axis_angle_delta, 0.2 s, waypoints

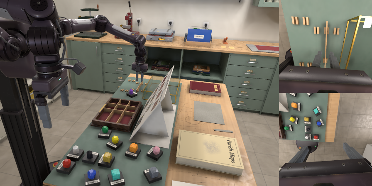R 389 -475 345, 0 0 -100, 0 -100 0, 110. L 561 424 78, 0 0 -100, 98 -21 0, 24. Base. Camera 668 -970 673, -7 89 -45, 100 9 2

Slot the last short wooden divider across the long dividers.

right position: 0.0 0.0 0.0
left position: 0.3 1.1 -0.1; rotation: 0.09 -0.10 0.99 2.5
base: 0.0 0.0 0.0
